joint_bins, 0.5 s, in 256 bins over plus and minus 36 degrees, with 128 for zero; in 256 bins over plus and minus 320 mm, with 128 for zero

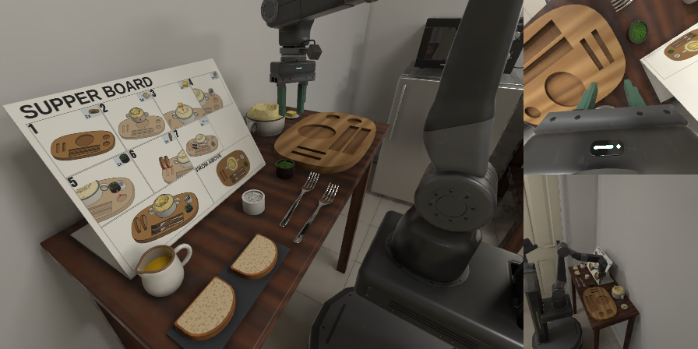R joints 3 17 87 5 79 21, 460 -66 134, -4 8 -100, 41 91 6, 49. Torso joints 308. Base. Camera 122 530 365, 50 -67 -54, -81 -59 -2

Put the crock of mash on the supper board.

183 187 45 151 165 212 107 128 128 128 128
